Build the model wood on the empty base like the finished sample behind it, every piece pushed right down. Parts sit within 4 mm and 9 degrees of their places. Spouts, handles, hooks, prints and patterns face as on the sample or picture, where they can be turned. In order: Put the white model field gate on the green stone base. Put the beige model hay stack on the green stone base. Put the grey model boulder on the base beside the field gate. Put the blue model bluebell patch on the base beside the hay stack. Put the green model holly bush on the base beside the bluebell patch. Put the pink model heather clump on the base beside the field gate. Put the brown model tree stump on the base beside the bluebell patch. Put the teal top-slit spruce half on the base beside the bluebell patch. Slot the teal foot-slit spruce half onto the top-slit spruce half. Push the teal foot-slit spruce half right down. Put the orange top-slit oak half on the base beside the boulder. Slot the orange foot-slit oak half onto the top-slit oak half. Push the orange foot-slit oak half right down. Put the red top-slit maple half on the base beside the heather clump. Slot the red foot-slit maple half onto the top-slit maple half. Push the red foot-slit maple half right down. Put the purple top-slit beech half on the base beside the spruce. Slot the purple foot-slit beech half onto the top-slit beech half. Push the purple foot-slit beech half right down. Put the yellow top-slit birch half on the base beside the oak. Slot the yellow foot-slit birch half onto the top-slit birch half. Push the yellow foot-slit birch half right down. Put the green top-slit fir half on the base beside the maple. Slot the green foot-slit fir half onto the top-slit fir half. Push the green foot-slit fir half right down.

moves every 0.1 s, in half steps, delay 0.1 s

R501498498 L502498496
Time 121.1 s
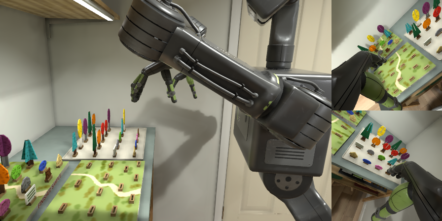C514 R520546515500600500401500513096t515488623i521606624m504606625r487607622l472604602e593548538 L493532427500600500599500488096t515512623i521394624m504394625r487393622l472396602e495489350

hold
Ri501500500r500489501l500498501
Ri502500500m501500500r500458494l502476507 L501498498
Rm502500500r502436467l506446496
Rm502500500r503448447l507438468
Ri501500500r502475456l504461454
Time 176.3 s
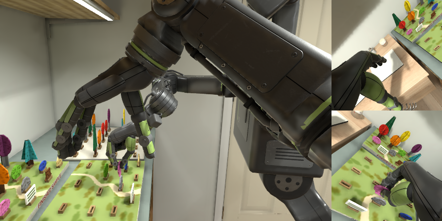C514 R468579401488599499401488497000t515540624i525552625m506552626r490542556l478542551e501529479 L481532329499600500599501488096t515512623i521394624m504394625r487393622l472396602e550523276

R503524407e489520400
R502534437e497538435
R502532468e502546466
R503524493498502499500e503536488
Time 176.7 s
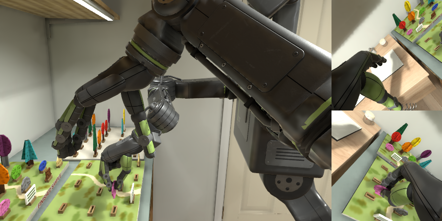C514 R468586386488599499401488497000t515540624i525552625m506552626r490542556l478542551e499535464 L481533329499600500599501488096t515512623i521394624m504394625r487393622l472396602e549523276

hold
hold
hold
R502498501t507538478m498478486r499501499
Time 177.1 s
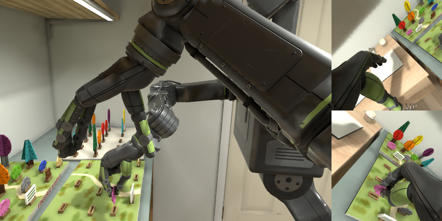C514 R468587386488599499401488498000t515540624i525552625m506552626r490542556l478542551e500537464 L481532329499600500599501488096t515512623i521394624m504394625r487393622l472396602e550523276

hold
R501502503499500502500
R499510502497500503500e504524502
R500516500496500505500e505534503
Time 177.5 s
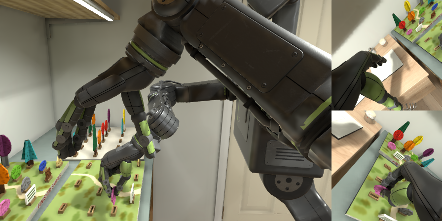C514 R468588385487599498401487498000t515539624i525552625m506552626r489543556l478542551e500539464 L481532329499600500599501488096t515512623i521394624m504394625r487393622l472396602e550523276

R502518501e506534501
R502514501
R502510501
R502508501
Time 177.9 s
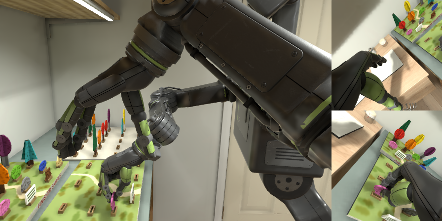C514 R467591385486599497401486498000t515539624i525552625m506552626r489543556l478542551e501544465 L481532329499600500599501488096t515512623i521394624m504394625r487393622l472396602e550523276

R504508502e503516497
R503510503498500499500e506526496
R501512503e507528499
R502518501e506524496
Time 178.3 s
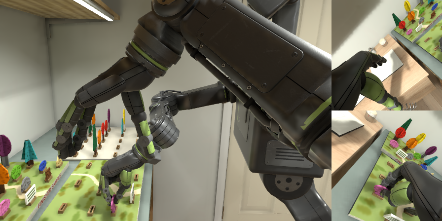C514 R467593385486599496401486498000t515539624i525552625m506552625r489543556l478542551e502548465 L481532329499600500599501488096t515512623i521394624m504394625r487393622l472396602e550523276

R504526502
R504528500t506539477m498480487
R503522499
hold
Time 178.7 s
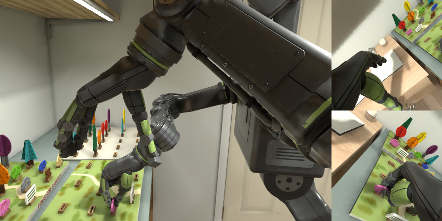C514 R468595386486599496401486498000t515540624i525552625m506552625r489543556l478542551e502550465 L481532329499600500599501488096t515512623i521394624m504394625r487393622l472396602e550523276

hold
R502508501501500498500t503521491i496489495m499489494
R502500501t499500500i500499500m500499500
R500498500t500498500i500502500m500502500
R502494501t500496500i501504500m500504500
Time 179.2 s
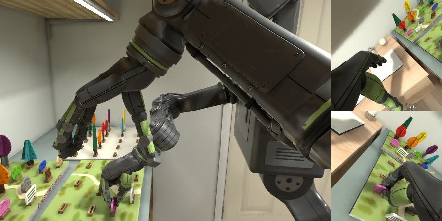C514 R467595385486599497401486499001t515537624i525553626m507553626r489543556l478542551e502550465 L481533329499600500599501488096t515512623i521394624m504394625r487393622l472396602e550523276

R502476501t500491500i501512500m500512500r500499502l500499501
R502456505t501486500i500517500m499515500r500498506l501497503
R503446523t500491500i499511499m499511499r500499504l500499504
R503450550502500501500t500497500r500499503l501499503
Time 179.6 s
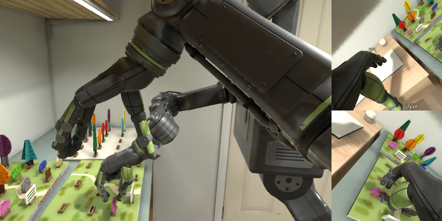C514 R467588387487599496401486498027t515525624i525568625m506567625r490541560l478539554e501547467 L481532329499600500599501488096t515512623i521394624m504394625r487393622l472396602e549523276

R501466580504500502500i499500500m500501500r500499505l500501504e502478567
R500482601504500500500l501499505e510482588
R500492610504500500500r500500504e519488597
R501496613504500500500e527490598
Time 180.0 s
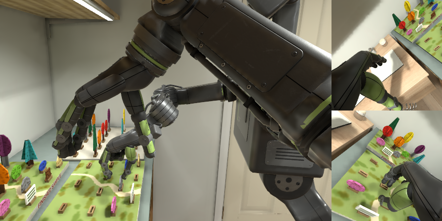C514 R467583407486599499401486498026t515526624i524568625m506568625r490540565l478539559e504543485 L481532329499600500599501488096t515512623i521394624m504394625r487393622l472396602e550523276

R502498611504500500500r500500501e535492595
R503498609504500500500e542490594
R501498608504500500500e550486593
R500498610504500500500
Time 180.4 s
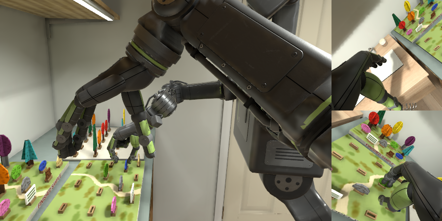C514 R467583430486599502401486498026t515526624i524568625m506568625r490540566l479539559e513541506 L481532329499600500599501488096t515512623i521394624m504394625r487393622l472396602e550523276

R500498610504500500500
R501500613504500500500
R502500611506500501500e573482571
R500498610506500501500
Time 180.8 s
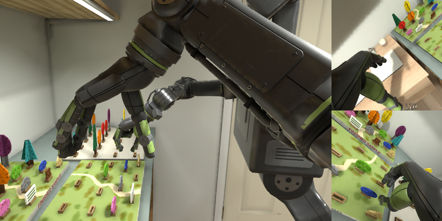C514 R467583454486599506401486497026t515526624i524568625m506568625r490540566l479539559e528538524 L481532329499600500599501488096t515512623i521394624m504394625r487393622l472396602e550523276

R500496610504500500500
R500498610504500500500
R500500610504500500500
R500500610504500500500
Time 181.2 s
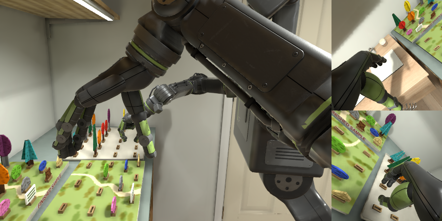C514 R467583478486599510401486496026t515526624i524568625m506568625r490540566l479539559e545535535 L481532329499600500599501488096t515512623i521394624m504394625r487393622l472396602e550523276

R500498610506500501500e575480532
R500498610506500501500e570478525
R501498608
R500498610504500502500
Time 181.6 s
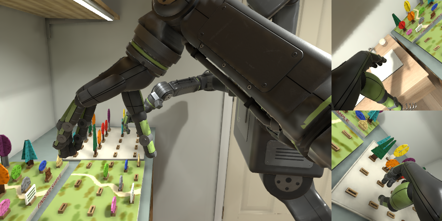C514 R467583502486598513401486495026t515526624i524568625m506568625r490540566l479539559e560531540 L481532329499600500599501488096t515512623i521394624m504394625r487393622l472396602e550523276

R500500610506500501500
R500498610506500501500
R498498609
R498502609504502502500
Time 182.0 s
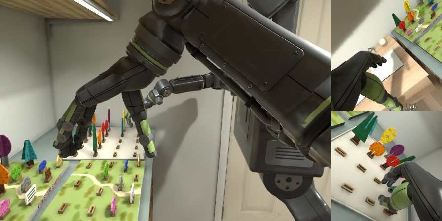C514 R467583526486598517401486495026t515526624i524568625m506568625r490540566l479539559e570530542 L481532329499600500599501488096t515512623i521394624m504394625r487393622l472396602e550523276

R499514603505500503500
R500528590504500500500
R501536560504500500500
R502536529
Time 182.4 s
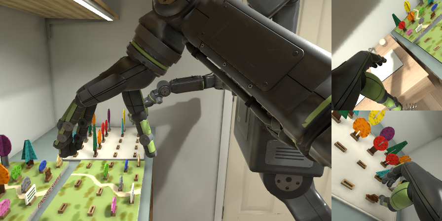C514 R467588545485597520401486495026t515526624i524568625m506568625r490540566l479539559e571531542 L481532329499600500599501488096t515512623i521394624m504394625r487393622l472396602e550523276

R500522509
hold
R501498498
hold
R503500499t500504500i500495500m500495500
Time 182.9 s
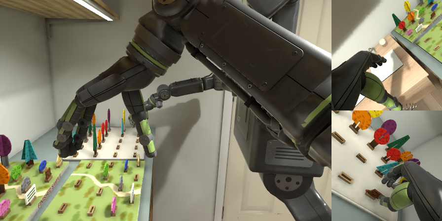C514 R467592546485597520401486494026t515526624i524568625m506568625r490540566l479539559e571531542 L481532329499600500599501488096t515512623i521394624m504394625r487393622l472396602e550523276

R505510498
R505520498t500504500i500494500m500495500
R503526499t500504500i500494500m500495500
R501526498i500494500m500495500
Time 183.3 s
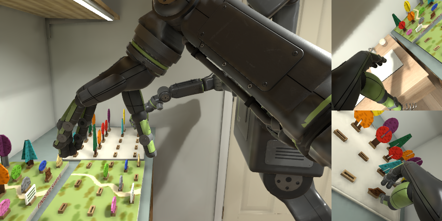C514 R467595546485597520401486494016t515531624i524561626m506562625r490540566l479539559e571532542 L481532329499600500599501488096t515512623i521394624m504394625r487393622l472396602e550523276

R503518499t500503500i500494500m500495500
R503510499t500504500i500494500m500495500
Rt500504500i500494500m500495500
R500500500t500504501i500495500m500495500
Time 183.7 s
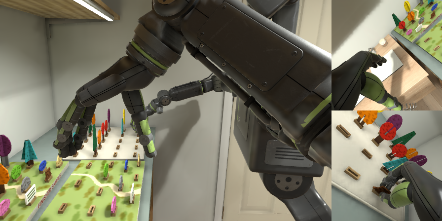C514 R467599546485597520401486494005t515535624i524554626m506556626r490540566l479539559e570533542 L481532329499600500599501488096t515512623i521394624m504394625r487393622l472396602e550523276

R500498500t500504500i500498499m500495499
Rt500501500i499497499m500498500
Rt502516494i497490496m500493496r500500499l500500499
R503496499t504531485i495483493m499487492r500500497l501500497
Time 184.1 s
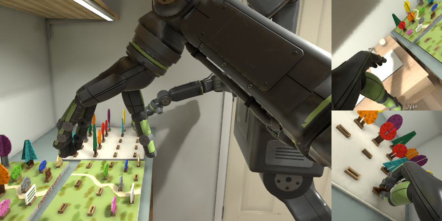C514 R467599546485597520401486494000t515537625i524552626m506553625r490540566l479539559e570533542 L481532329499600500599501488096t515512623i521394624m504394625r487393622l472396602e550523276

R503482499t506540476i494478489m498481488
R502460496r500500497
R502440481t505539477i492478489m496481488r500500497l501501497
R505428460i493477488
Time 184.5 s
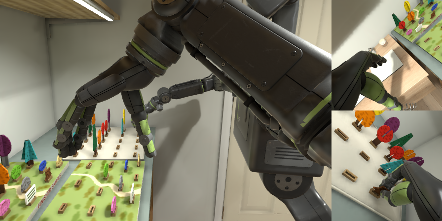C514 R467592545485597520401486495000t515539624i524552626m507552625r490540562l479539556e572531542 L481532329499600500599501488096t515512623i521394624m504394625r487393622l472396602e550523276

R508434435500502500500r500500497
R511448415r500501497l500500498
R510466401e490492502
R510476397e478494499
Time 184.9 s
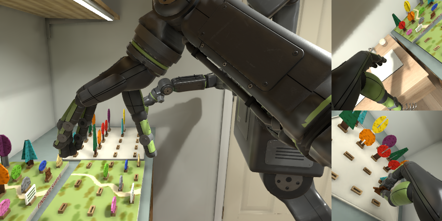C514 R469581528485597520401486496000t515539624i524551626m507552625r490540559l479540553e572530542 L481532329499600500599501488096t515512623i521394624m504394625r487393622l472396602e550523276

R511486395r500501498l500501498
R511494395
R511496395499500497500
R511498395r500501499l500501499
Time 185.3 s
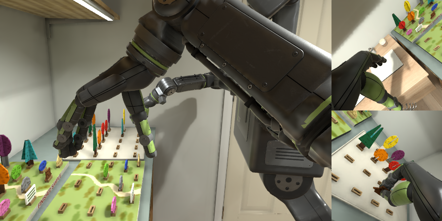C514 R471579505485597520401486496000t515539624i524551626m507552625r490541557l478541551e564530541 L481532329499600500599501488096t515512623i521394624m504394625r487393622l472396602e550523276

R511498395
R512498393500502500500
R511498395r499501499e417506471
R511500395
